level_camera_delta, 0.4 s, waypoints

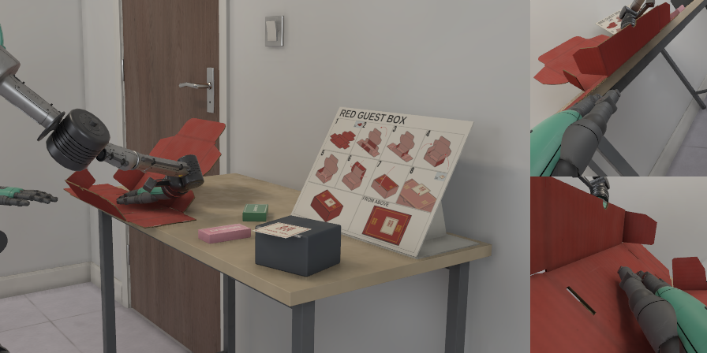R -300 438 1696, -22 95 22, -71 -31 63, 29, tips 55 104 74, 26 143 98, 5 153 102, -18 144 99, -40 123 85. L -647 474 1834, 50 86 -6, -86 50 8, 29, tips 56 -104 74, 27 -143 97, 4 -153 102, -17 -142 101, -39 -122 85. Base. Camera 1146, 0 18 98, 100 -1 0

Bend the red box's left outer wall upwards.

R498515494493497494486i500498502m509477519r501501496l500499500 L544501529500500500501r500497496l500500501 B500500500
